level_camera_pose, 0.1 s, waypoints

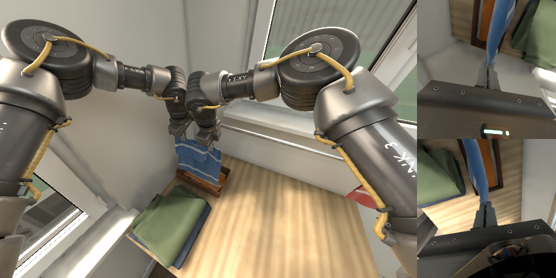R 11 404 441, 10 98 18, 46 -21 86, 3. L -116 404 509, -4 97 26, -45 21 -87, 2. Base. Head 3 39. Camera 744, 0 63 78, 100 0 0
R503601360510598518546479586003 L471601377496597526455521413002 B500500500 E500500

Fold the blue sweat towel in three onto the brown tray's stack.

R503601360510598518546479586006 L471601377496597526455521413004 E499500
